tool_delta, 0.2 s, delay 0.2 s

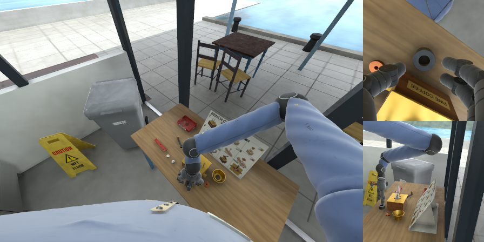R 49 866 228, -1 100 0, -96 -1 27, 58, tips 0 -41 177, 15 39 178, -15 40 178. Camera 946, 0 77 64, 100 0 0

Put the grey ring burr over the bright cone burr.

R500499541500500500501t500500500i500500500m500500500
